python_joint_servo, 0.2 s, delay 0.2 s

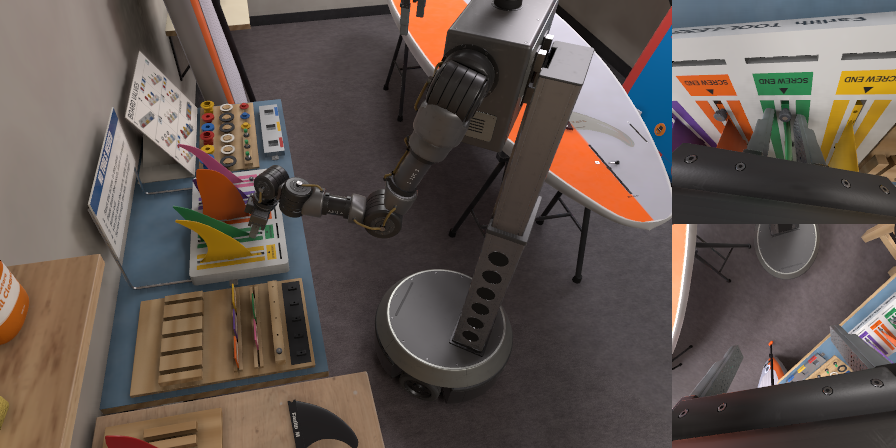R joints 139 18 -89 135 -63 43 -142, 302 -96 507, 0 0 -100, 0 100 0, 110. L joints 13 8 19 90 -24 -84 26, 548 416 44, 33 12 -93, -35 94 0, 26. Torso joints 925. Base. Camera -126 1166 1105, 32 -60 -73, -89 -46 -1
right.servo_j([2.431, 0.322, -1.560, 2.352, -1.098, 0.753, -2.486])
right.gripper.move(0.110)
left.servo_j([0.233, 0.135, 0.323, 1.571, -0.424, -1.462, 0.453])
left.gripper.move(0.026)
torso.move(0.925)
base.move(0.000, 0.000, 0.000)

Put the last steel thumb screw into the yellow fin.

right.servo_j([2.431, 0.321, -1.559, 2.352, -1.098, 0.754, -2.485])
left.servo_j([0.213, 0.163, 0.242, 1.659, -0.307, -1.557, 0.601])
